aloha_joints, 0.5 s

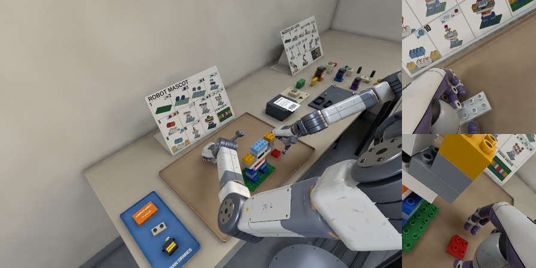R joints 24 48 -72 113 2 -62 76, 425 -176 53, 0 0 -100, 100 3 0, 49, tips 15 15 124, 23 79 125, 6 79 125, -10 40 66, -22 40 59. L joints 32 11 -55 63 9 -45 56, 604 28 1, 0 -18 -98, -100 1 0, 27, tips 16 -18 106, 16 -77 107, 6 -43 74, -10 -40 66, -21 -39 59. Torso joints 805. Base. Camera 114 480 784, 58 -45 -68, -66 -74 -8
[0.563, 0.184, -0.963, 1.101, 0.158, -0.783, 0.972, 0.28, 0.016, -0.018, 0.106, 0.016, -0.077, 0.107, 0.006, -0.043, 0.074, -0.010, -0.040, 0.066, -0.021, -0.039, 0.059, 0.427, 0.837, -1.249, 1.967, 0.035, -1.089, 1.321, 0.51, 0.015, 0.015, 0.124, 0.023, 0.079, 0.125, 0.006, 0.079, 0.125, -0.010, 0.040, 0.066, -0.022, 0.040, 0.059, 0.805, 0.000, 0.000, 0.000]

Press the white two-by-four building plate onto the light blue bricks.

[0.562, 0.181, -0.963, 1.093, 0.155, -0.778, 0.974, 0.19, 0.017, -0.023, 0.106, 0.017, -0.068, 0.107, 0.006, -0.043, 0.074, -0.010, -0.040, 0.066, -0.021, -0.039, 0.060, 0.428, 0.837, -1.249, 1.966, 0.037, -1.089, 1.320, 0.51, 0.015, 0.014, 0.124, 0.023, 0.079, 0.125, 0.006, 0.079, 0.125, -0.010, 0.040, 0.066, -0.022, 0.040, 0.059, 0.805, 0.000, 0.000, 0.000]
